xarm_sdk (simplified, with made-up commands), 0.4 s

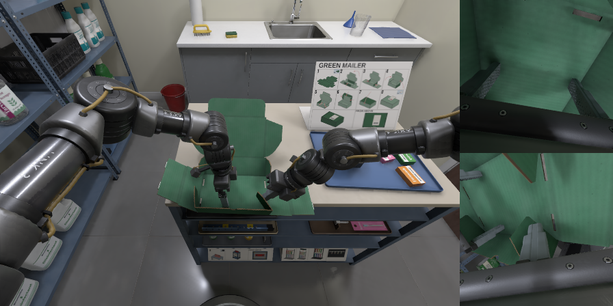R 464 -122 926, 6 50 -87, -4 -87 -50, 0. L 512 11 896, 0 -11 -99, 100 -5 0, 109. Base. Head 0 48. Camera 125 0 1521, 67 0 -74, 0 -100 0
right.set_servo_cartesian([463.5, -121.8, 926.4, -150.1, -1.8, -3.9])
right.set_gripper_position(0)
left.set_servo_cartesian([512.3, 11.3, 895.6, 180.0, 6.5, 87.4])
left.set_gripper_position(843)
base.move(0.0, 0.0, 0.0)
head.move(-0.1, 48.1)

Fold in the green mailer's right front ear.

right.set_servo_cartesian([443.6, -84.4, 912.7, -149.9, 4.2, -0.1])
right.set_gripper_position(2)
left.set_servo_cartesian([511.6, 11.3, 882.7, 180.3, 6.9, 87.2])
left.set_gripper_position(848)
